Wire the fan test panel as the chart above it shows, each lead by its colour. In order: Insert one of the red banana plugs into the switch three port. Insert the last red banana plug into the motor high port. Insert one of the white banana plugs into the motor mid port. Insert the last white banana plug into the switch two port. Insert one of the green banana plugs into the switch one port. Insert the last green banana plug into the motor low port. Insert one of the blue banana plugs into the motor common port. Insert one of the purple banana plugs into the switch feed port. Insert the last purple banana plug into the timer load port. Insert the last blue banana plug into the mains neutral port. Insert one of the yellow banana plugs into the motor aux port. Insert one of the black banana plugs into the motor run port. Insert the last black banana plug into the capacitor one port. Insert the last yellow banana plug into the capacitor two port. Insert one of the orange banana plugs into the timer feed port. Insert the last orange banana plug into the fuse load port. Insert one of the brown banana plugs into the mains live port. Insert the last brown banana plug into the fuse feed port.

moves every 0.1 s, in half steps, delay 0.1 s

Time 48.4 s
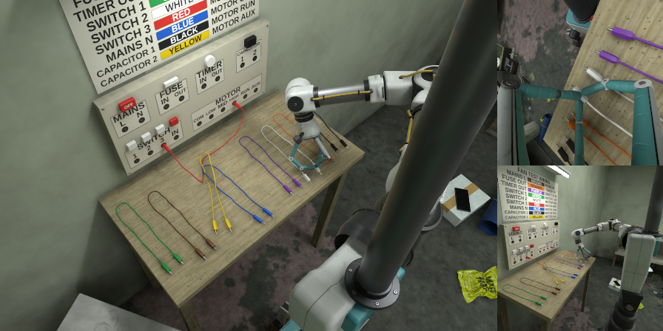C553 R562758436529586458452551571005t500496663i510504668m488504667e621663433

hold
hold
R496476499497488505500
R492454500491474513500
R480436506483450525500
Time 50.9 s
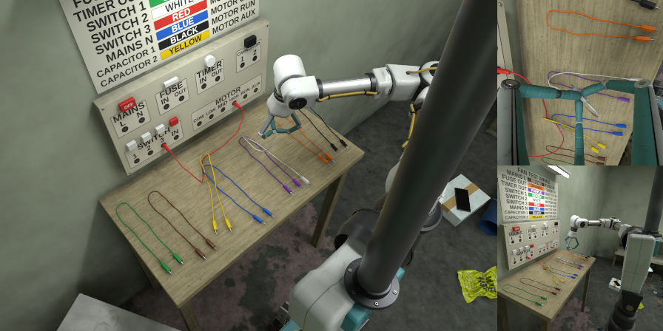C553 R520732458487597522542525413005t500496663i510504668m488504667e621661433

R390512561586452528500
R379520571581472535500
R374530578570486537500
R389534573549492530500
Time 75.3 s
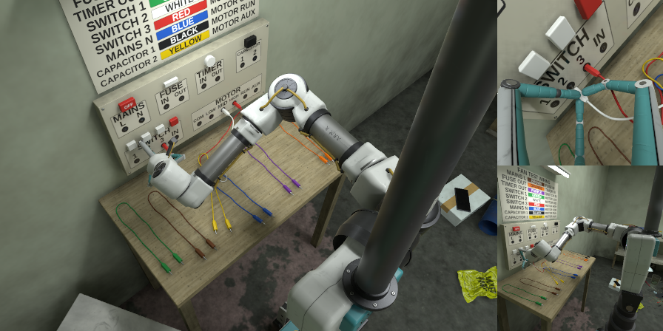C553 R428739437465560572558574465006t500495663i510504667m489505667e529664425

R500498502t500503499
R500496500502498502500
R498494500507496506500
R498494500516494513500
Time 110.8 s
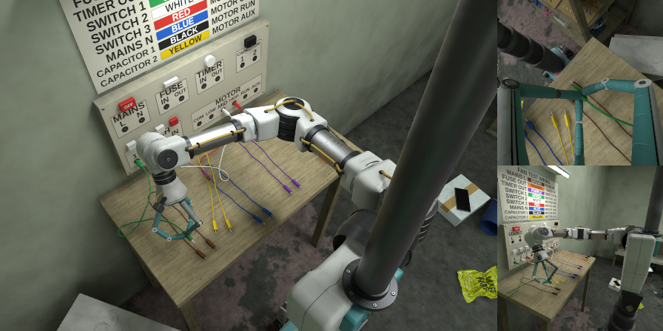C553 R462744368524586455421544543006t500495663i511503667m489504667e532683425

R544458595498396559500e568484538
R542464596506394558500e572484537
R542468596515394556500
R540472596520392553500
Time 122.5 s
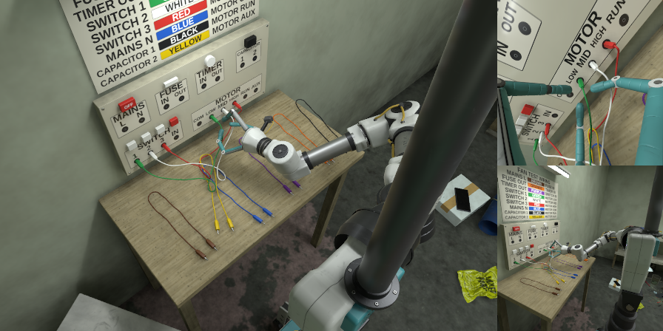C553 R482731466431532565522595477035t500477667i523514668m480511667e618688432

R539472420396500489500i497498499
R533480427394510489500
R529484428395520485500i499499500
R527486428392532480500
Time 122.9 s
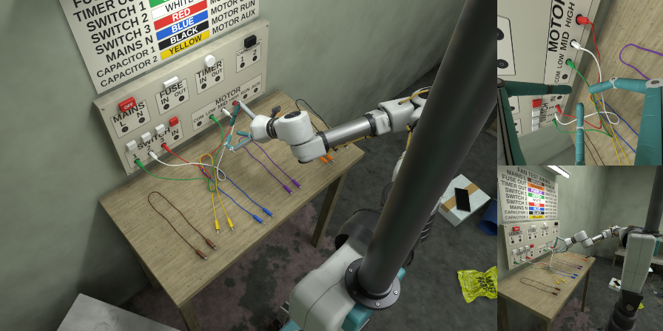C553 R487730455433561543525572436033t500477667i520512667m480511667e625678431

R525490426393542472500
R523492425397552463500
R522496423403560456500e422448531
R519496424411568447500
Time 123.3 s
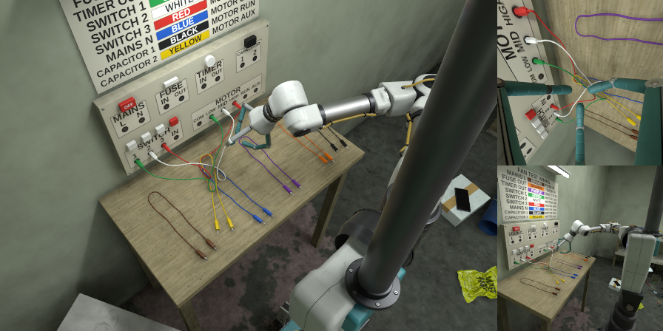C553 R493731442453588511509517402032t500477667i520511667m480511667e618668434

R518500424422574441500
R517502428434578435500
R515506427445582430500
R514510429456584424500e376468518
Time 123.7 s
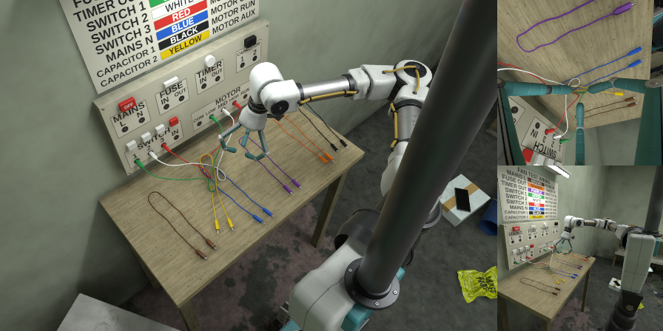C553 R497732430483598487468482407032t500477667i520511667m480511667e601662439

R514512429469588420500e375468511
R514516429480588418500e373472505
R514520429492590417500e378480500
R512522431504590419500e383484494
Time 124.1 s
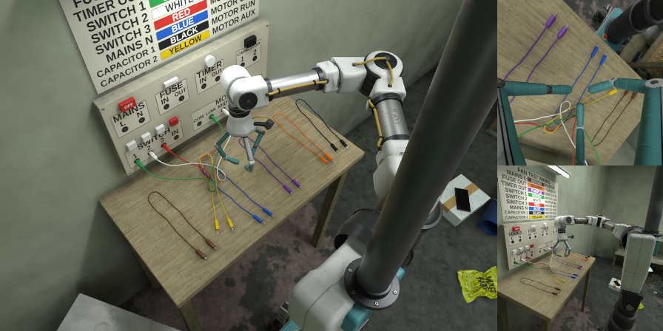C553 R502734418515595473424494436032t500477667i520511667m480511667e582657440

R514528429514592421500e396488491
R517532428525594429500e416488489
R519538426533598437500e443488490
R521544425541602447500e463482490
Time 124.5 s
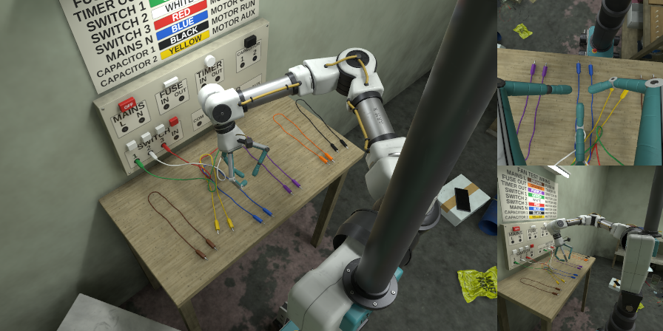C553 R505738409536588469408528474032t500477667i520511667m480511667e570655439

R523556425544604454500e475486493
R523568429545602460500
R519578438539588467500
R513578456529562477500
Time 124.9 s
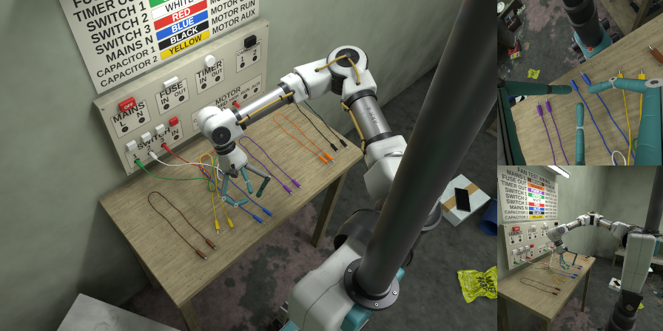C553 R509749396540586468423551538032t500477667i520511667m480511667e563653438

R508566471517538485500
R506544483509520494500
R502524490
hold
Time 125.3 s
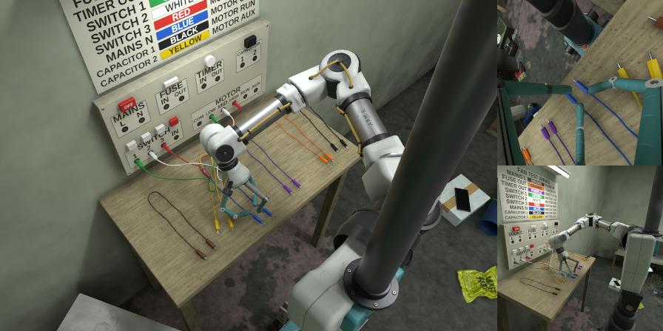C553 R510757393541585467433552554032t500477667i520511667m480511667e561656438

hold
hold
hold
R508512491t500505500i496498500m504497500
R515526485
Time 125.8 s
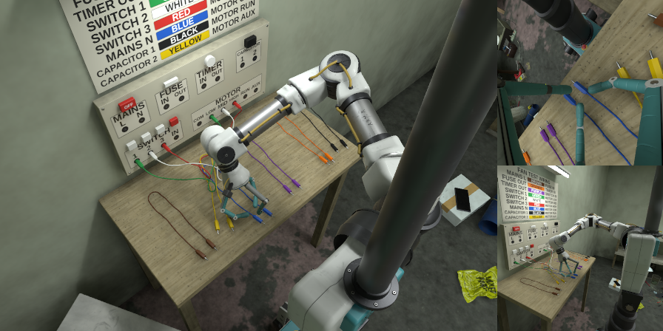C553 R510758393540586468434551554030t500479667i519511667m481511667e561656438

R518536481t500505500i496498500m504498500
R516534483t500505500i496497500m504498500
R511528488t500505500i496497500m504498500
R506520493t500505500i496498500m504498500
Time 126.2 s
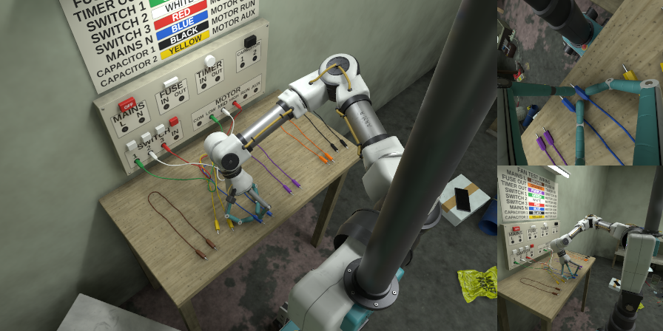C553 R513764390540586468434552554016t500486667i513507667m487507667e562659438

Rt500505500i496498500m504498500
R500508498t500505500i496498500m504498500
Rt500501499i498499499m502500499e498502500
Rt500505497i495497497m505498497
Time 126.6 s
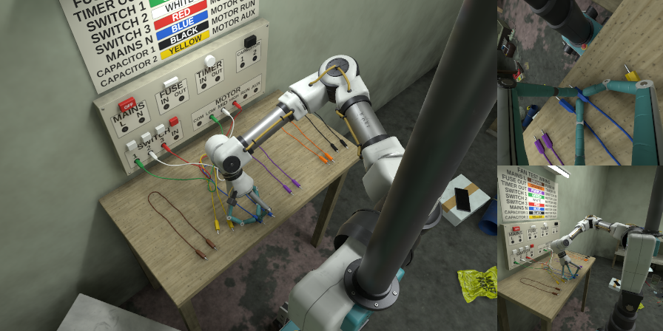C553 R513764390540586468434551555011t500488668i511506668m489506668e562660438

hold
hold
Rt500504500
R501504496
R501500496
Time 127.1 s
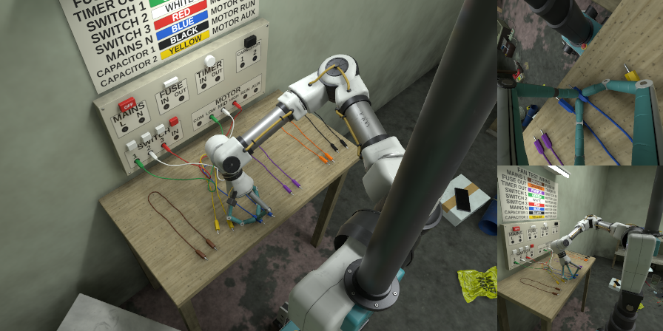C553 R513765390540586468434551555009t500491665i511505667m488505667e561659438

R501492496
R503482496
R501472496
R500460498t500503499i493497497m507497497
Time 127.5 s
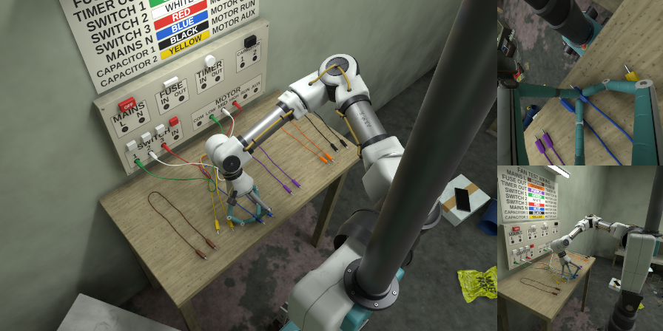C553 R513763390540586468434551554008t500493666i511505667m489505667e562659438

R498458498i492497496m508497496
R500466498t500503498m509496496
Rt500503498i491496495
Rt500503498i490496494m510496495
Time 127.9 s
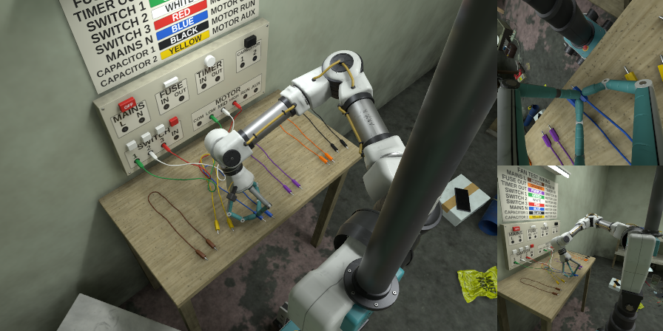C553 R513758390540586468434551554006t500495664i511504668m489505667e563656438

Rt500503499i489496494m511496494
Ri488496493
hold
hold
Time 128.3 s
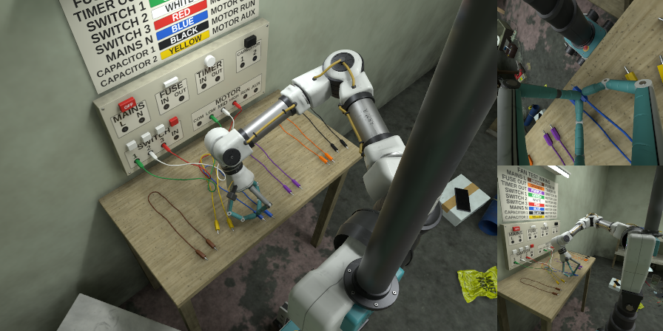C553 R513758390540586468434551554006t500496663i511504668m489504667e563656438

R498474502495490505500
R494452507488476510500m512496493
R491434516476450520500t500501500e520484502
R487430526466426528500
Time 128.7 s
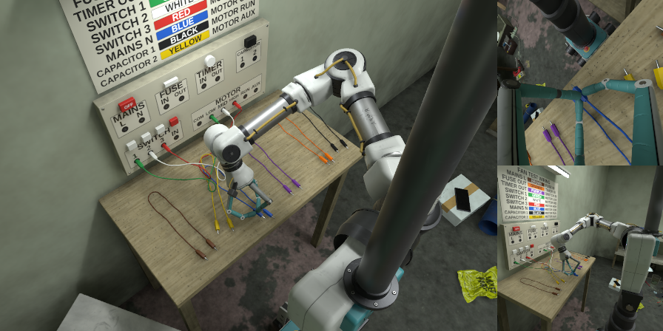C553 R512754391539586467429551548006t500496663i511504668m489504667e564655438

R481434535458408536500
R477442542455398540500
R476450546457392542500e513516505
R476456546462388545500e515516505
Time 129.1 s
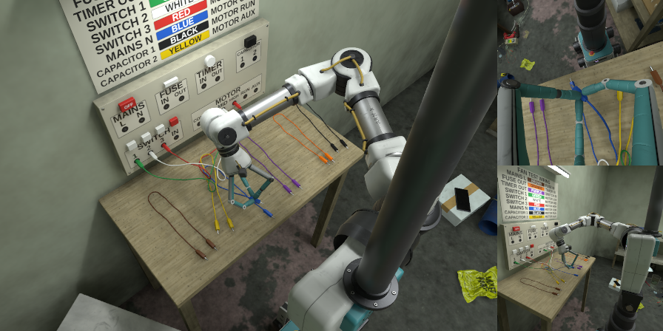C553 R509743398539586468408538491006t500495663i511504668m489504667e567655439

R474460548472386549500e520510504
R476464548477386551500e526504503
R474466548486386550500
R474470550494384550500t500501501i487497492
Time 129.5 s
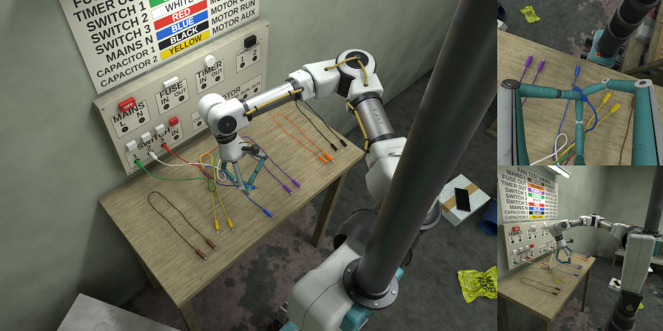C553 R505738406532592477425509434006t500495663i511504668m489504667e571656439

R471474551501382547500
R471476553507382544500
R470478555516380540500m513497493e542504504
R468480557525382538500e546502503
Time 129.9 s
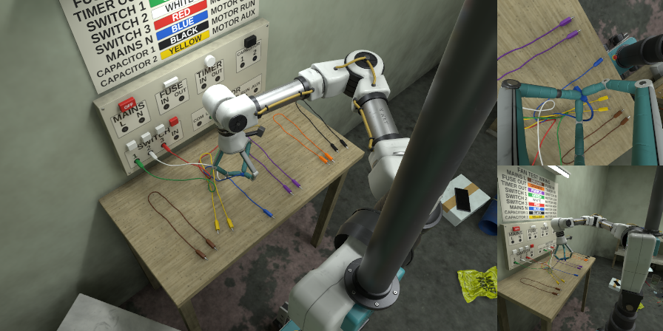C553 R499735416517598494477498403006t500495664i511504668m489504667e576657440

R465482562534382533500m513497492e547500501
R462484566545386530500
R459490573556390526500
R453496580567398524500
